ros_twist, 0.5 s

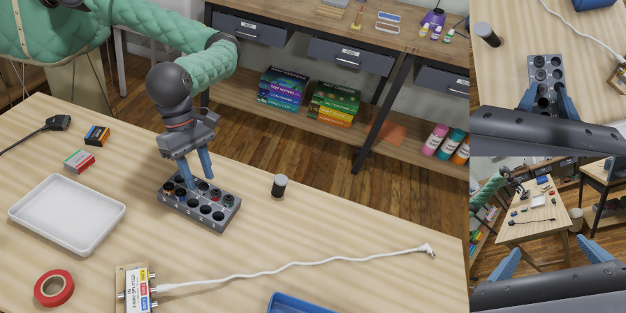R 781 -40 217, 12 87 -47, 99 -16 -5, 110. L 694 850 75, 28 41 -87, 83 -56 0, 39. Camera 1187 972 634, -72 -8 -69, -20 97 10

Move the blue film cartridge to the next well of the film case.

right_twist: {linear: {x: 0.001, y: 0.001, z: -0.001}, angular: {x: 0.00, y: 0.00, z: 0.00}}
right_gripper: {position: 0.110}
left_twist: {linear: {x: 0.043, y: -0.059, z: -0.011}, angular: {x: -0.01, y: 0.01, z: 0.00}}
left_gripper: {position: 0.039}
